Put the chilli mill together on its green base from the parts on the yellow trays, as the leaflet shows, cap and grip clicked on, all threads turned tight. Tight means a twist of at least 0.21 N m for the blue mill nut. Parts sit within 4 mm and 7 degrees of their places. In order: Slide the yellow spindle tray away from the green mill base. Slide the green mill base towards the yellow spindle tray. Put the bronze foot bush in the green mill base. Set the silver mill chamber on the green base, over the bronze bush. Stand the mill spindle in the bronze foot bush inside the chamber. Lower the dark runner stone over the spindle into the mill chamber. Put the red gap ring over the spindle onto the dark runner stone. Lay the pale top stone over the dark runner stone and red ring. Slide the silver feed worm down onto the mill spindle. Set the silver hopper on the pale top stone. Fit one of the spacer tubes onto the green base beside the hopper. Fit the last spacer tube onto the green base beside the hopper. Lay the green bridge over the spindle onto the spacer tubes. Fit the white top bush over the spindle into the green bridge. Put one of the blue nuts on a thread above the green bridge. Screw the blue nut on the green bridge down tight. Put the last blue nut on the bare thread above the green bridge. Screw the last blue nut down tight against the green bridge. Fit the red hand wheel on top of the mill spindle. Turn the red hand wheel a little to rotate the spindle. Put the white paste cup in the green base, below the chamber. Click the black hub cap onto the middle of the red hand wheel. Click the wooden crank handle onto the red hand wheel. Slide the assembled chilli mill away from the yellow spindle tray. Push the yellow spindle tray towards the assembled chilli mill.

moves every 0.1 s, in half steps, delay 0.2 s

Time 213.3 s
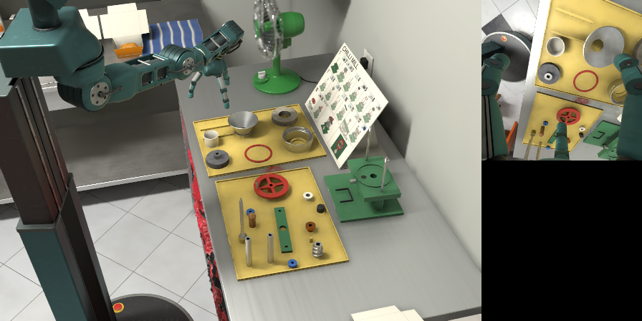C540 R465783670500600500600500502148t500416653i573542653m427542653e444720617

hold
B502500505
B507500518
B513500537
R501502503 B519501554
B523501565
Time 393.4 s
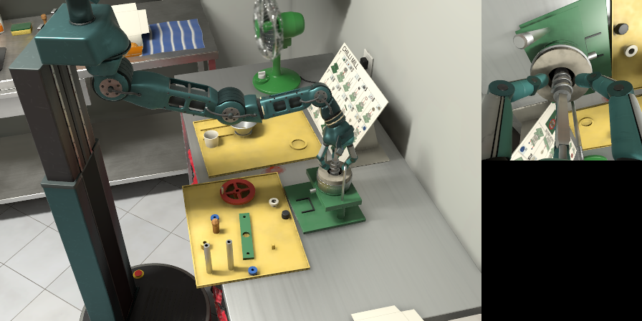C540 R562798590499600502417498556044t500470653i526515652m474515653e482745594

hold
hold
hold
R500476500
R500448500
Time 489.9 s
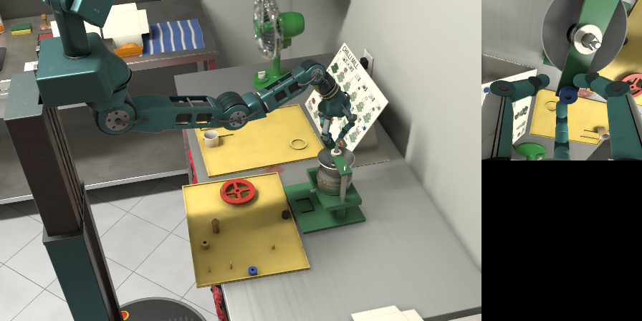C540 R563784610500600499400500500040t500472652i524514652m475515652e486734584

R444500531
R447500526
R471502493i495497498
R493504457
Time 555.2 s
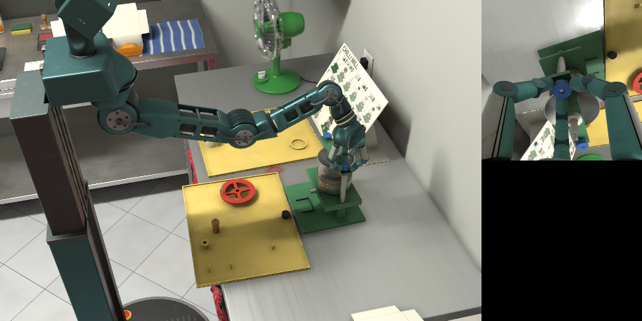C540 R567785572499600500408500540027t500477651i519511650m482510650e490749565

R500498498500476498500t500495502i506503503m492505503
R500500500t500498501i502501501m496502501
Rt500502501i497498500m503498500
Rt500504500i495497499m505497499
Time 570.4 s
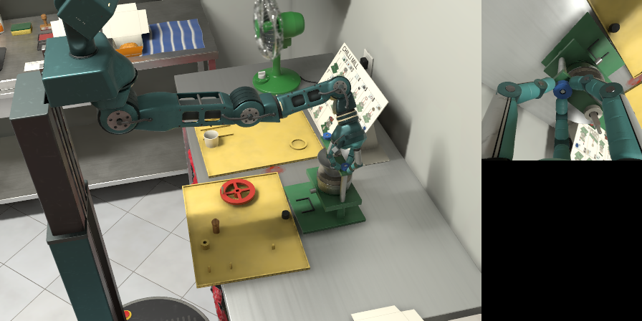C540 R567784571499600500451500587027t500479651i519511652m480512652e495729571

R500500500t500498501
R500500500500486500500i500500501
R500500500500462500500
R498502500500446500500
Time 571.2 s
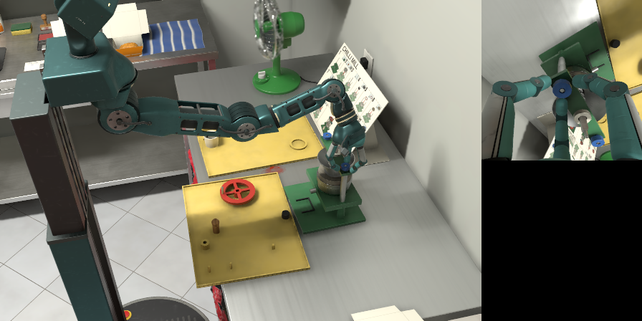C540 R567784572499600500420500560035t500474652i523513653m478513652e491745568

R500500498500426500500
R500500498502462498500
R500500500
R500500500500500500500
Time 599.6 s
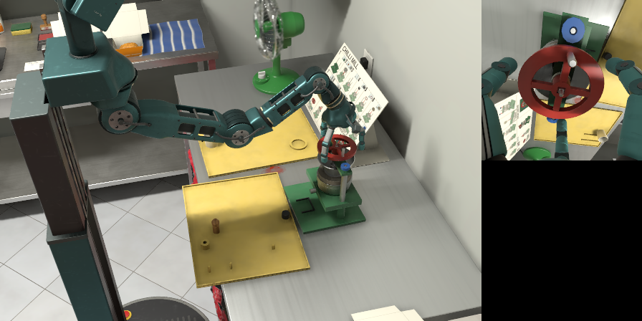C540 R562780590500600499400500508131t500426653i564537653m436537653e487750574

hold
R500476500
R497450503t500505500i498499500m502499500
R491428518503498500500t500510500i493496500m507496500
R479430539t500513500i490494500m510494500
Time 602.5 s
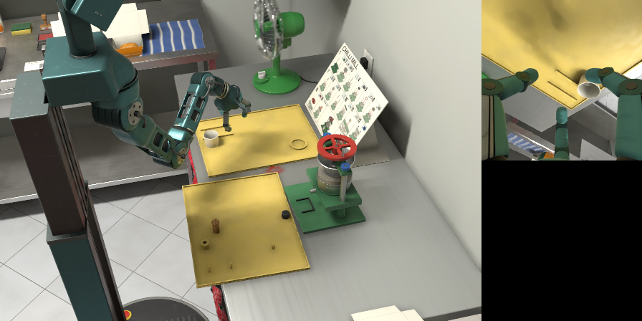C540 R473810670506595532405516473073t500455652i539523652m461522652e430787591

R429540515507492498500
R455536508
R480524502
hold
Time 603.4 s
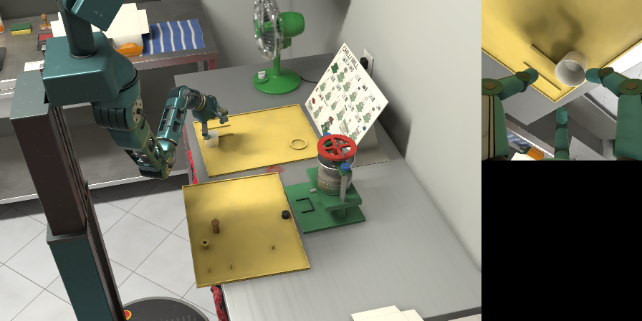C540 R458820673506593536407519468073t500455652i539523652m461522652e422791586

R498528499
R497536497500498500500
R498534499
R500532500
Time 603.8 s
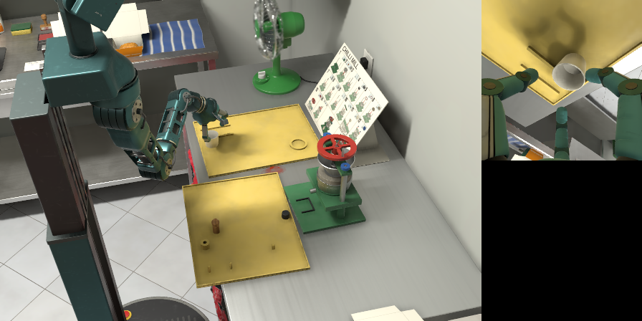C540 R457824673506593536407518467073t500455652i539523652m461522652e422792585

R501532498
R501532498
R500528500
R500518500
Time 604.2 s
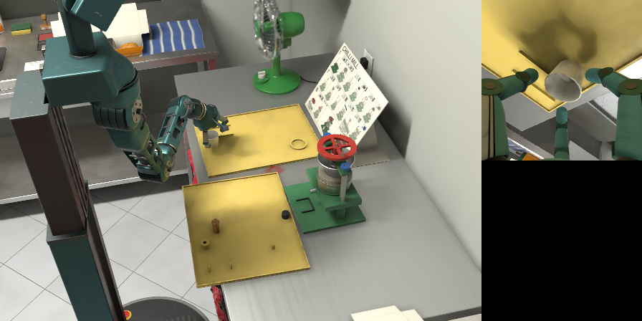C540 R457831673506593536407518467073t500455652i539523652m461522652e421792583

hold
hold
Rt500503500i498499500m502499500
Rt500505500i496498500m504498500
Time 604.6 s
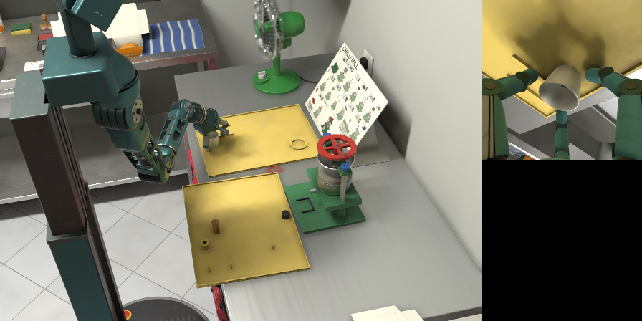C540 R457833673506593536407519467073t500455652i539523652m461522652e421793583

Rt500505500
Rt500505500i496498500m504498500
Rt500505500i496498500m504498500
Rt500505500i496498500m504498500
Rt500505500i496498500m504498500
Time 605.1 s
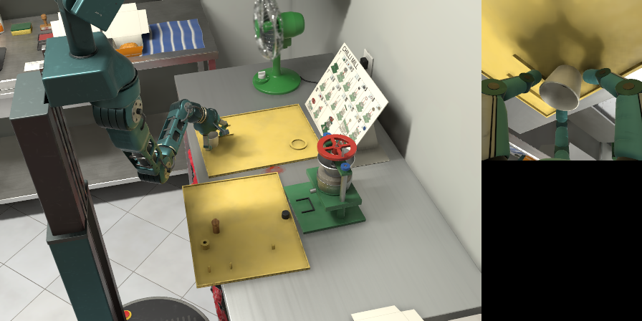C540 R457833673506593536407519467063t500461653i535520652m465520652e421793583

Rt500505500i496498500m504498500
Rt500505500i496498500m504498500
Rt500501500i496498500m504498500
Rt500503499i497498499m503498499
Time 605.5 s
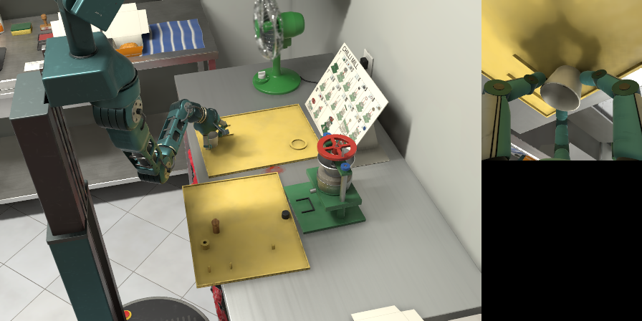C540 R457833673506593536407519467053t500467653i531518652m470518652e421793583

Rt500506498i493496498m507496498
hold
hold
R501476498
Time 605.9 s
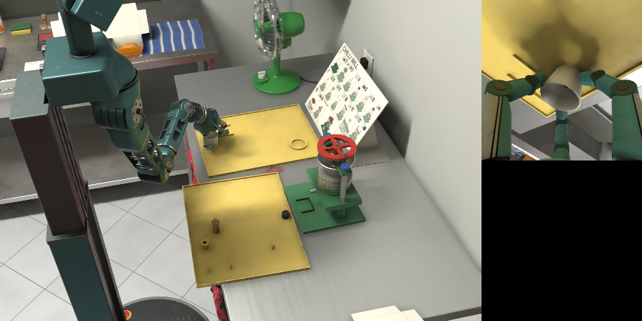C540 R457833673506593536407519467051t500468652i530518652m471517652e421793583

R508454496500502500500
R538452482500512500500
R567468464500522500500
R588484448500528500500
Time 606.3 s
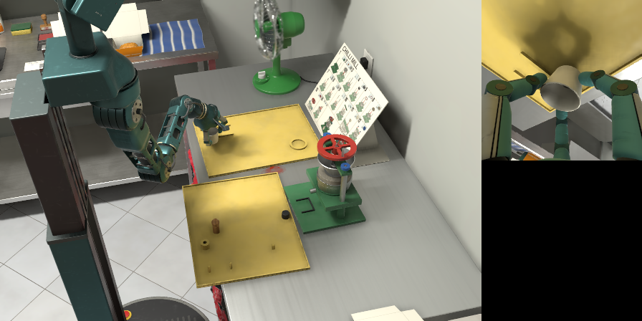C540 R460826671507593536406519470051t500468652i530517652m471517652e422792583

R593496442500530500500
R593500436500532500500
R590500434500532500500
R586500428500530500500
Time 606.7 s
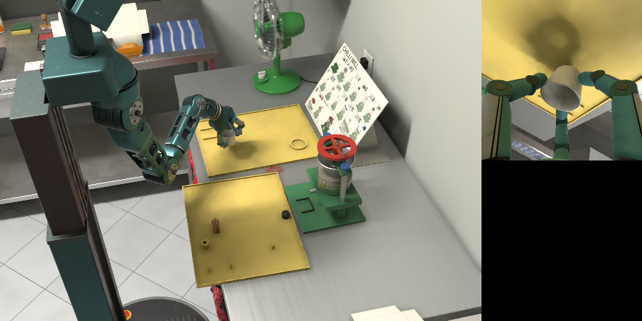C540 R479825660514593534402518490051t500468652i530517652m471517652e427793581

R583500426498530499500
R581498422498532499500
R577498418498532499500
R572500414500532500500
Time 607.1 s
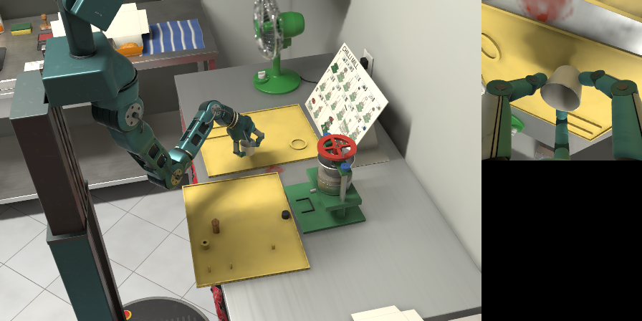C540 R497824645521593530402518512051t500468652i530517652m471517652e431793577

R567500410500532500500
R563500407498532499500
R558500406498532499500
R555500403498532499500
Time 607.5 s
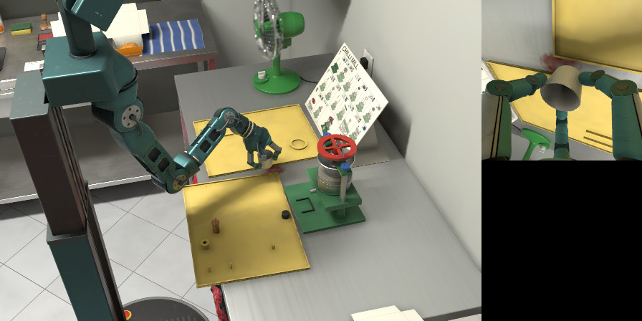C540 R511824626527593525408518533051t500468652i530517652m471517652e435794573

R552498401498532499500
R546498398498532499500
R539500398500532500500
R533500396500532500500
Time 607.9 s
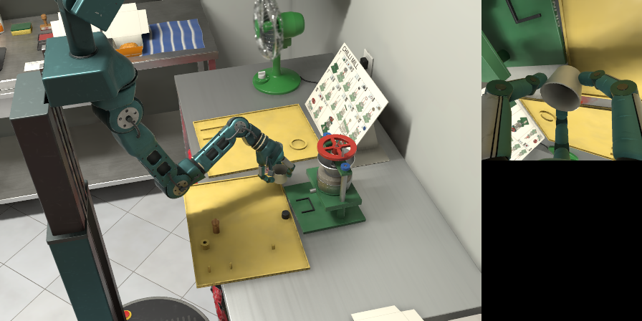C540 R522824606532593518417519553051t500468652i530517652m471517652e438794568

R529502400498532499500
R520508421498524499500
R512514448498516499500
R505510475500508500500
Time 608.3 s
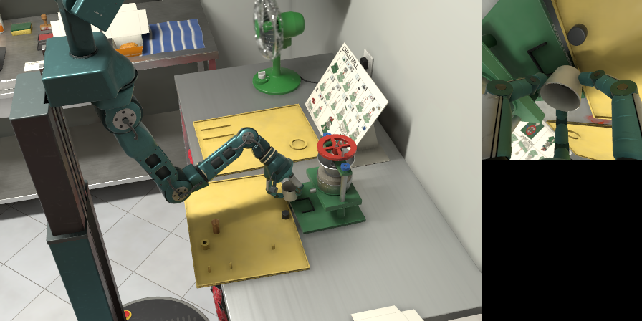C540 R528825586536593511430518569051t500468652i530517652m471517652e439794563

hold
R500500500
hold
R502502501
R509510502499500502500
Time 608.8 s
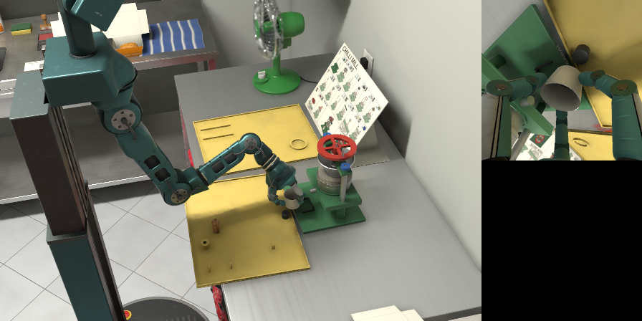C540 R529826583536593510433518572051t500468652i530517652m471517652e439795562

R516518503499500504500
R523518503
R525514505500500503500
R526506506
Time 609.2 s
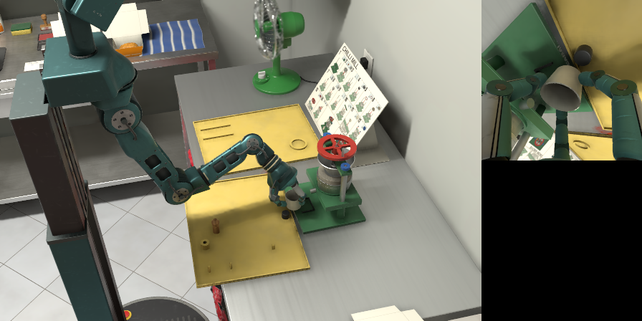C540 R531829583534594509433518572051t500468652i530517652m471517652e442793563

R525502507
R522500505
R516504503t500503499i495497498m505498498
Rt500501500i498499500m502499500
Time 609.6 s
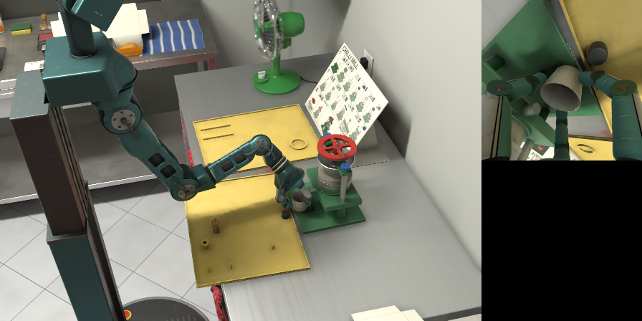C540 R536830584533594509432517572051t500468652i530517652m471517652e446791565

Rt500499500i501500500m499500500
R500500500t500499500i501501500m499501500
Rt500498500i502501500m498501500
Rt500498500i502501500m498501500
Rt500493500i505503500m495503500
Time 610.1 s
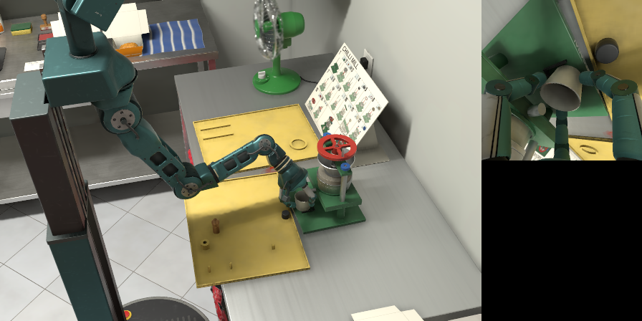C540 R538831584533594509432517572055t500466653i532518652m469518652e447791565

Rt500492500m495503500
hold
hold
hold
hold
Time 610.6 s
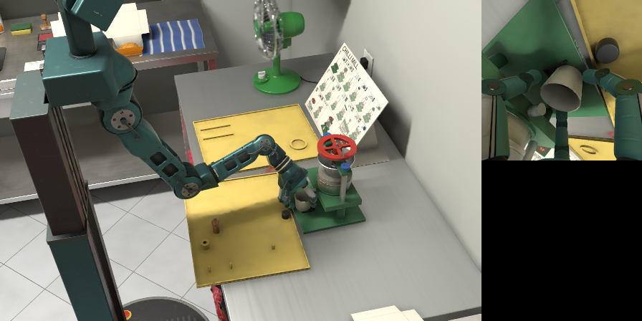C540 R538831584533594509432517572068t500458653i537521652m464521652e447791565

R491480498
R484458497
R481446495
R484452495
R490470497
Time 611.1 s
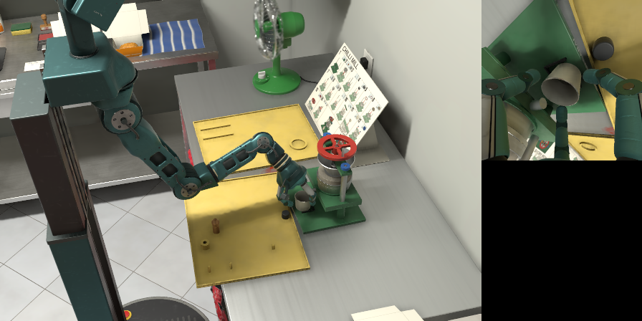C540 R536825584534594509432517572068t500458653i537521652m464521652e446791565

hold
hold
hold
hold
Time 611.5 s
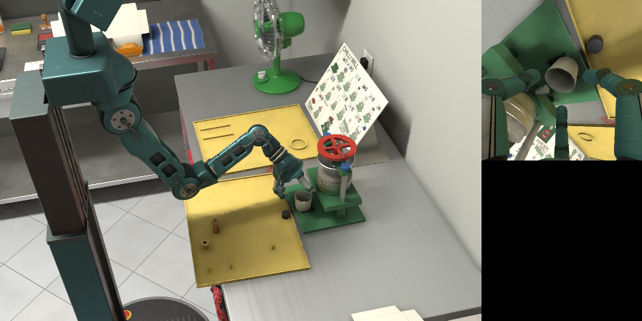C540 R534820583534594509432517572068t500458653i537521652m464521652e446791565

R494492495498502506500t500503500i498499500m502499500
R488484490497502513500t500509500i493496500m507496500
R480488484495504522500t500512500i490494500m510494500
R474500479492506529500t500512500i490494500m510494500
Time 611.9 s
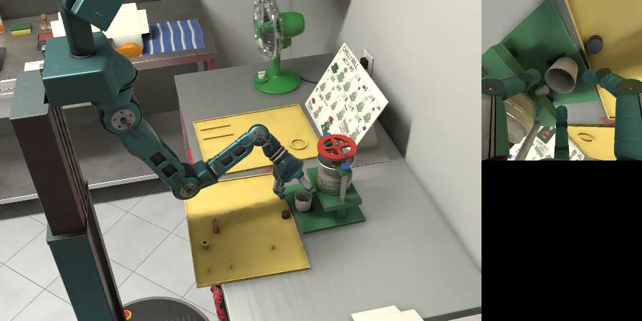C540 R533819583531595508432516572066t500459653i536521652m464521652e447791566

R470508476491506534500t500511500i489494500m510494500
R472512477492506532500t500503499i496498499m504498499
R475520483494504526500t500506498i492496497m508496497
R482528488495504519500t500502500i497498500m503498500
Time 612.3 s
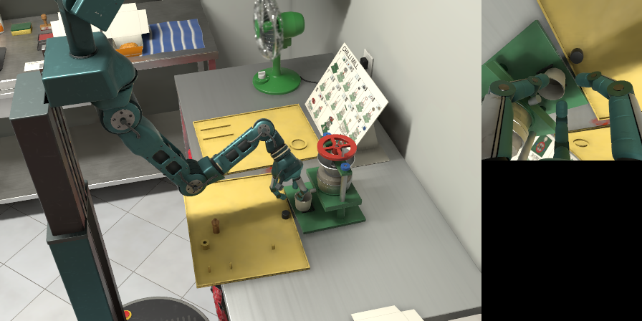C540 R527819578512599503433506574037t500474653i524514653m476514653e453788566

R489538491497502510500t500503500i497498500m502499500
R494542495t500504499i496497499m504498499
R496530499t500500501i500500501m500500501
Rt500502499i497498499m504498499
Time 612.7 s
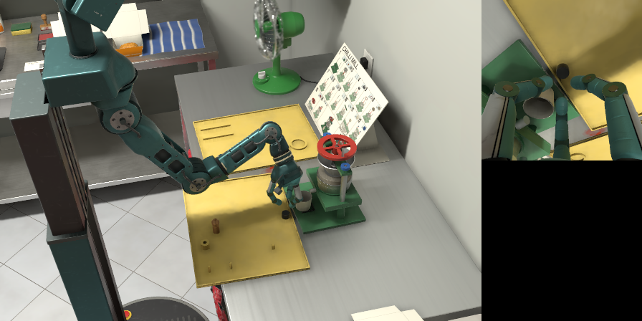C540 R523826576500600499434500575029t500477652i520511652m480512652e453788566

R502500501t500498501i502501501m498501501
hold
R500502500
R500516500
R498532499
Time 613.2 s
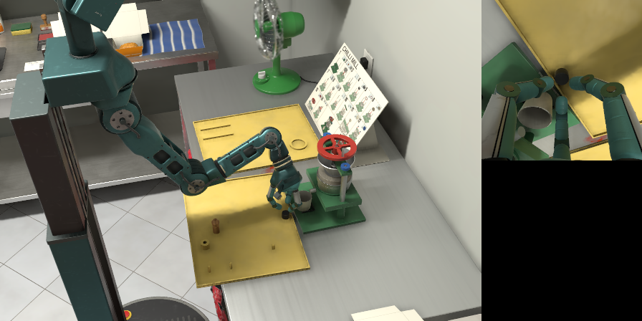C540 R523828576500600500434500575028t500477652i519511652m481511652e452788566

R498538499502500501500
R501532498
R501518498
R500506500
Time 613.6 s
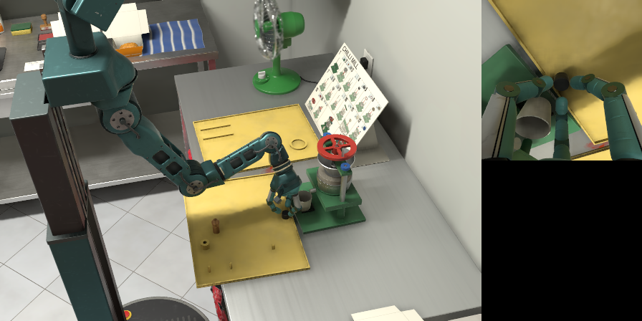C540 R523834576500600500434500575029t500477652i520511652m480512652e451789565

hold
Rt500502500i499499500m501499500
R500500500t500505500i497498500m503498500
hold
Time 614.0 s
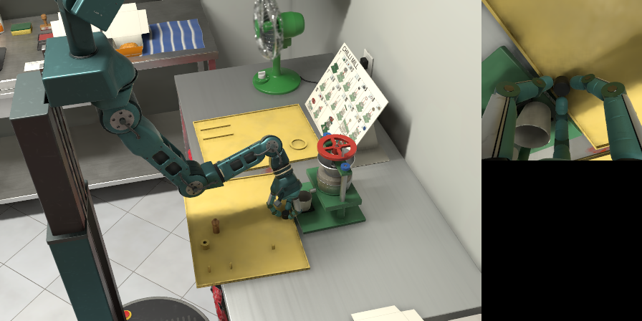C540 R523836576500600500434500575029t500477652i520511652m480512652e451789565

Rt500505500i497498500m503498500
Rt500505500i496498500m503498500
Rt500499500i501500500m503498500
Rt500502499i499499499m501500500
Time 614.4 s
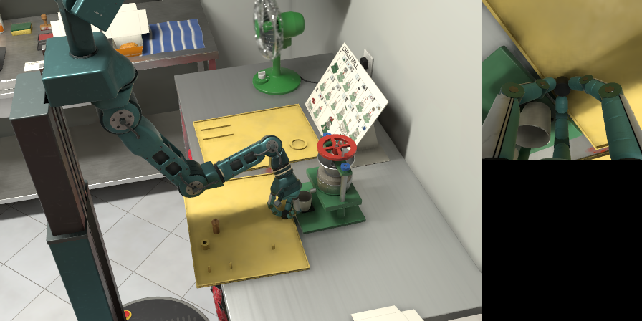C540 R523836576500600500434500575021t500482653i517510652m483510652e451789565

Rt500506497i494496497m505497497
Rt500510496i489494495m509495495
hold
Rt500508497
Rt500507497i491495496
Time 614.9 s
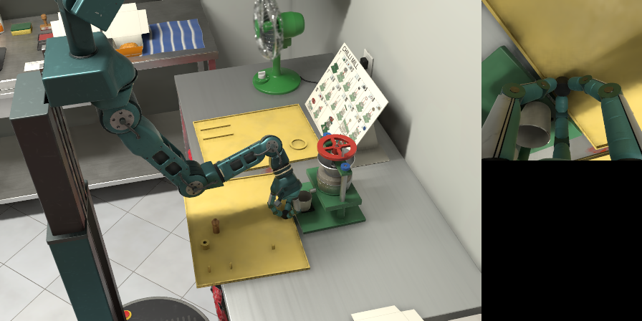C540 R523836576500600500434500575019t500483652i516509652m484509652e451789565

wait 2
R500478500
R500450500
R502420504500496500500
R502406507500492500500
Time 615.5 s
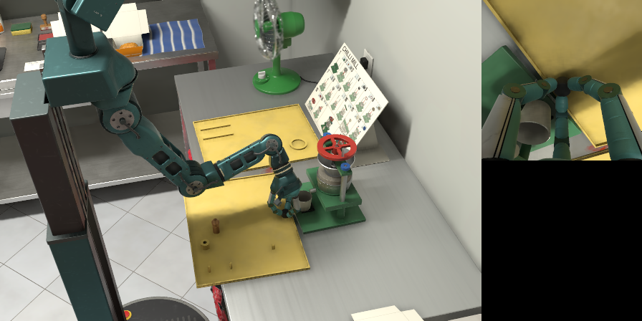C540 R523831576500600500434500575019t500483652i516509652m484509652e452789565

R510396510500488500500t500508496i490494495m510494495
R516394513499488502500t500510495i488493494m511494494
R523394516499486502500i487492493m512493493
R530396517499486502500t500507497i491495496m508495496
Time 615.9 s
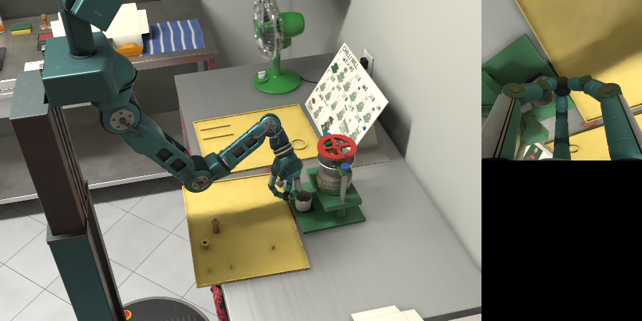C540 R525811578500600500429500570018t500484652i516509652m484509652e458784568

R536398519502486501500
R542402521502488501500
R549404522500488500500
R554406523500488500500
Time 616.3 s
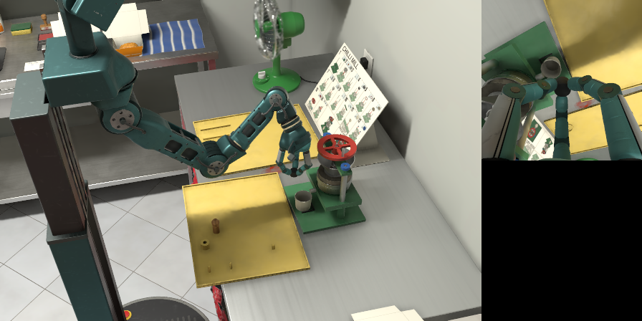C540 R532790582499600500423499563019t500484652i516509652m484509652e470773573

R557410525500488500500
R561414526500490500500
R565414527500490500500
R567418529501488498500
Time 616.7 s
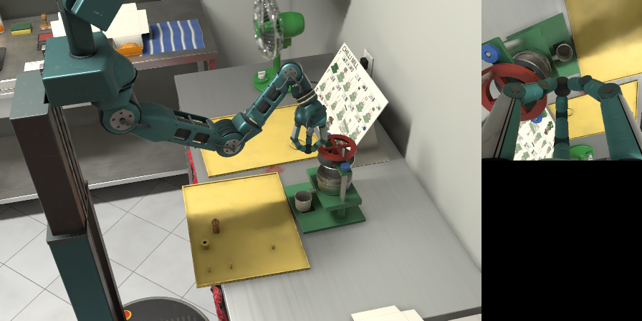C540 R544771587499600500418499557019t500484652i516509652m484509652e482756578

R573432531501488498500t500509496i489493494m510494495
R576454530501488498500t500510495i488493493m512493494
R556508523i487492493
R530558514
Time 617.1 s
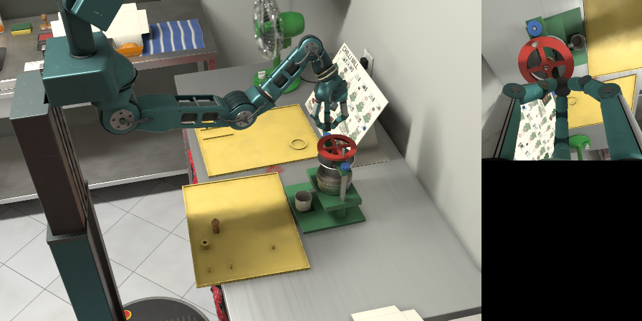C540 R556758592498600500414499550018t500484652i516509652m484509652e489739580

R511578506
R503562503t500508496i490494495m510494495
R500536500t500507497i492495496m508495496
hold
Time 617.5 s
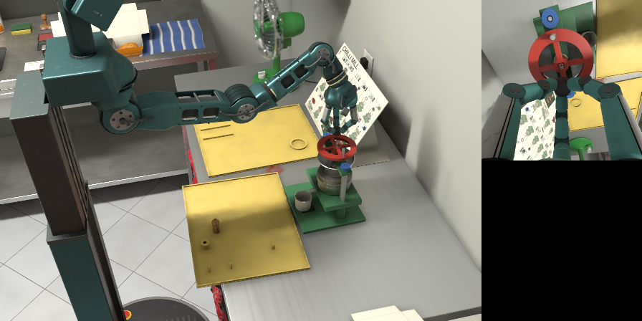C540 R562769594499600500413499549018t500484652i516509652m484509652e490735580

hold
hold
R500502487
R500504477498500499500
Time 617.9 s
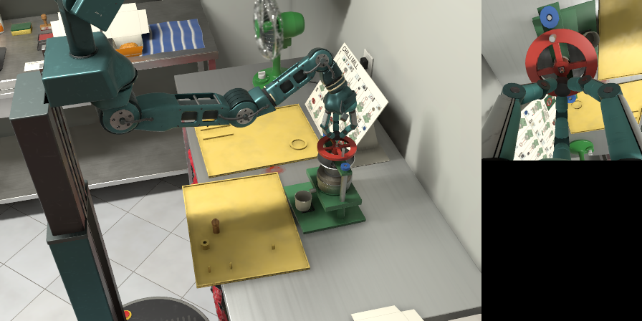C540 R562771594499600500413499549019t500483652i516509652m484509652e490737580

R500508477
R501512486
R501514493
R500516497
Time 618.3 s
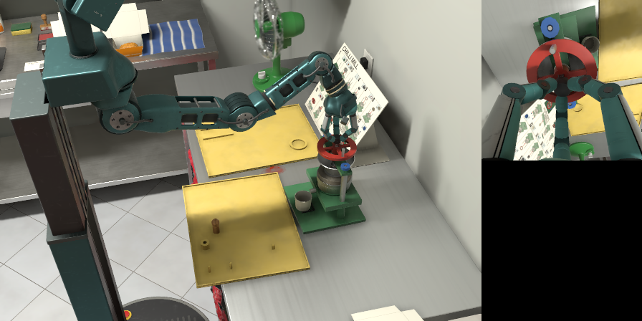C540 R562772591500600500413500549019t500483652i516509652m484509652e490739578

R500510500
hold
R500500500
hold
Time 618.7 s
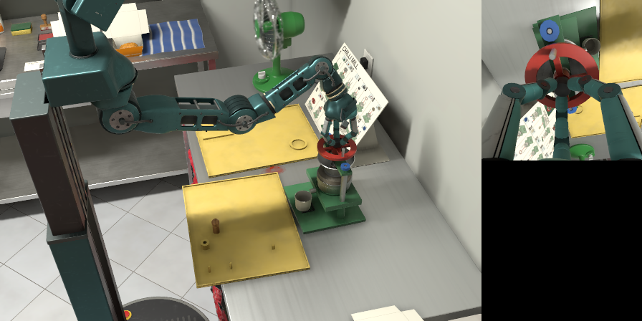C540 R562774590500600500413500549019t500483652i516509652m484509652e489741578

Rt500509496i489493495m511494495
R500502500t500515492i481489489m518490489
R500506500t500519490i477486485m523487485
R500510500m523487485
R500514500t500520489i475486483m524486484
R500518500t500523487i472484481m527484481
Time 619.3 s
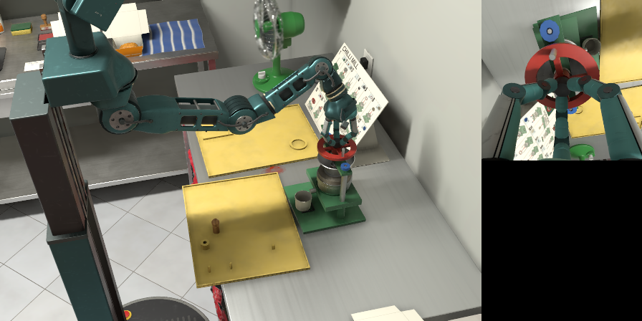C540 R562775590500600500413500549017t500484652i515509651m485509651e489741578

R500520500t500525485i470482478m530483478
R500520500t500526484i469482476m531482476
hold
hold
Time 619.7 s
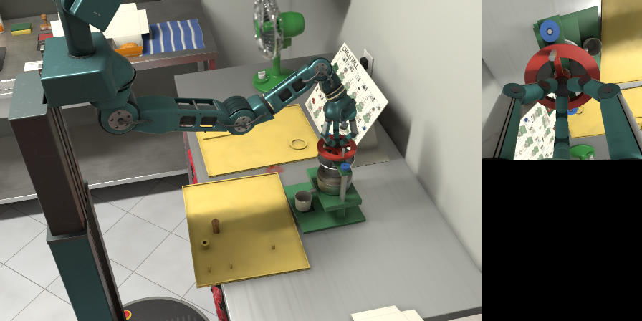C540 R562775590501600500413501549016t500485651i515509651m485509651e489742578

R502510501
R502502501
R502498501
R500494500
R499492502t500523486i471483479m529483479
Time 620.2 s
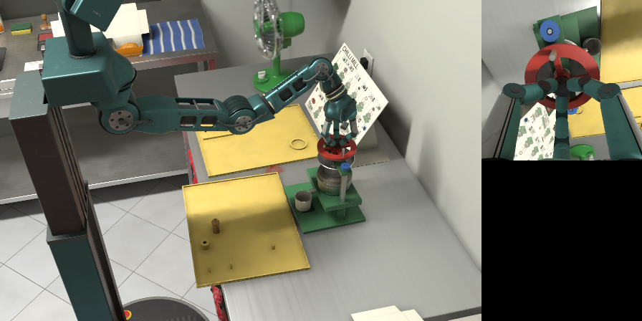C540 R563775590500600500413500549016t500485651i515509651m485509651e489741578

R499490502t500518491i477487486m523487486
R499488502501500498500t500521489i474485483m526485483
R498490499t500523486i471484479m529484479
Rt500526484i468482475m532482475
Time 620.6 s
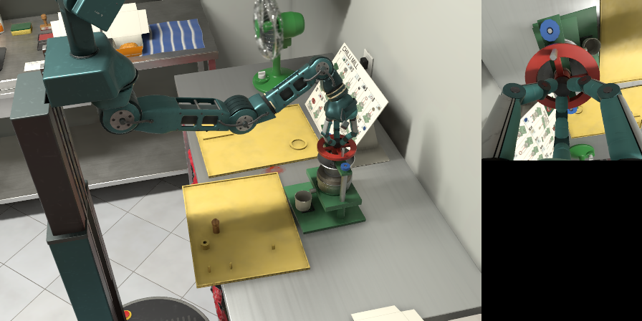C540 R563774590500600500413500549017t500484652i515509652m485509651e489741578

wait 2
R500498500
R500502500t500520489i475486483m525486483
R497502500t500507497i491495496m509495496
Rt500499500i501500500m499500500
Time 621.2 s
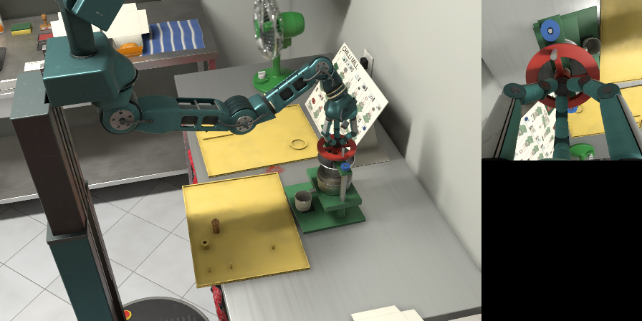C540 R563774590500600500413500549016t500485652i515509651m485509651e489741578

Rt500499500
Rt500499499i501501499m499501499
Rt500498499i501501499m499501499
Rt500494500i505503500m495503500
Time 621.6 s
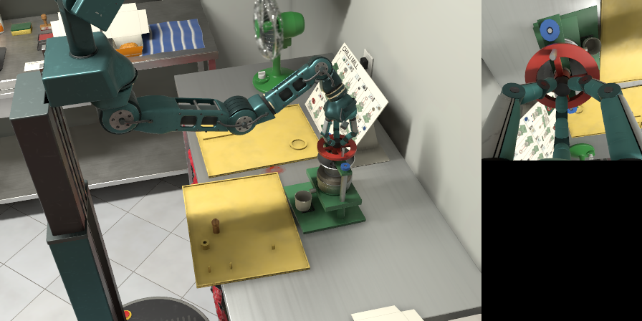C540 R562775590500600500413500549022t500482652i517510652m483510652e489741578

Rt500491501i507504501m493504501
Ri505503501m495503501
hold
hold
hold
